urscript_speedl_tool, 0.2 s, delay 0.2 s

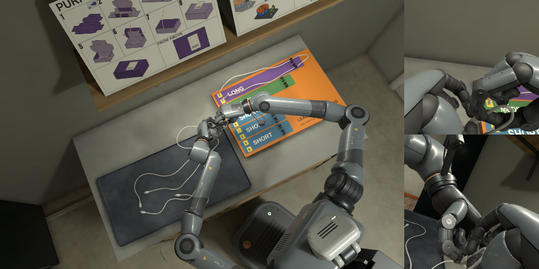R 2 1342 447, -55 78 -29, -82 -58 0, 0, tips 15 34 108, 24 49 109, 6 45 64, -14 43 57. L -1 1360 444, 67 67 32, 56 -18 -81, 0, tips 17 -33 108, 25 -54 109, 6 -45 63, -14 -43 57. Base. Camera 1508, -5 96 29, 100 5 0

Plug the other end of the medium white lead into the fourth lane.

speedl(in_tool([0.000, 0.000, 0.000, 0.00, 0.00, 0.00]), a=5) # right
rq_move(238) # right
set_thumb([0.002, -0.011, 0.002]) # right
set_index([0.001, 0.012, 0.001]) # right
set_middle([0.000, 0.001, 0.013]) # right
set_ring([0.001, -0.004, 0.011]) # right
speedl(in_tool([0.000, 0.000, 0.000, 0.00, 0.00, 0.00]), a=5) # left
rq_move(255) # left
set_thumb([0.000, 0.000, 0.000]) # left
set_index([0.000, 0.000, 0.000]) # left
set_middle([0.000, 0.000, 0.000]) # left
set_ring([0.000, 0.000, 0.000]) # left
set_base([0.000, 0.000, 0.00])
